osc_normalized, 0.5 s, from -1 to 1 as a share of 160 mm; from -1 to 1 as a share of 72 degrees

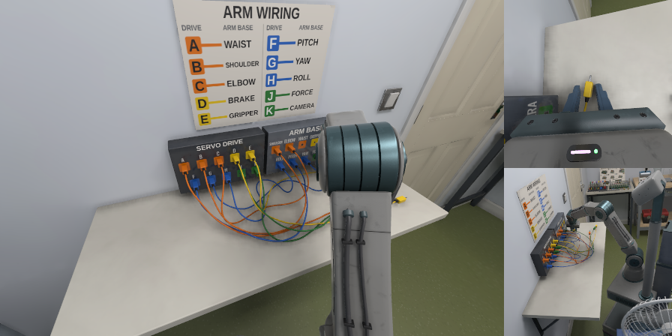R 663 -119 19, 38 -41 -83, -87 -47 -16, 29. Base. Head 6 36. Camera 11 159 464, 81 9 -58, 11 -99 0

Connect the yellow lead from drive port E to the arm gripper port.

[0.001, 0.002, -0.001, 0.000, -0.003, 0.000, 1.00, 0.000, 0.000, 0.000, 0.000, 0.000]
